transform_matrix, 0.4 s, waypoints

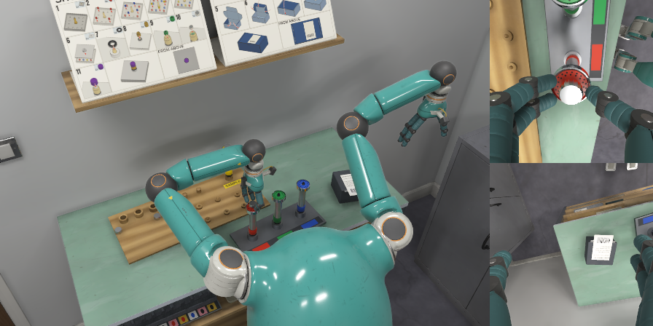R 341 -490 405, 0 0 -100, 0 100 0, 126, tips 0 -75 146, 12 74 147, -12 74 147. L 398 64 196, 2 0 -100, -98 -20 -2, 30, tips 0 24 146, 12 -23 146, -12 -23 147. Base. Camera -671 374 1376, 72 -19 -67, -26 -96 -1
right matrix: -1.000 0.001 0.003 0.341 0.001 1.000 -0.002 -0.490 -0.003 -0.002 -1.000 0.405; gripper: 0.126; thumb: 0.000 -0.075 0.146; index: 0.012 0.074 0.147; middle: -0.012 0.074 0.147
left matrix: 0.204 -0.979 0.021 0.398 -0.979 -0.205 0.000 0.064 0.004 -0.021 -1.000 0.196; gripper: 0.030; thumb: 0.000 0.024 0.146; index: 0.012 -0.023 0.146; middle: -0.012 -0.023 0.147
base: 0.000 0.000 0.000

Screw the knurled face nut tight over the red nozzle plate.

left matrix: 0.881 -0.472 0.019 0.399 -0.472 -0.881 -0.006 0.063 0.020 -0.004 -1.000 0.198; thumb: 0.000 0.025 0.145; index: 0.012 -0.024 0.146
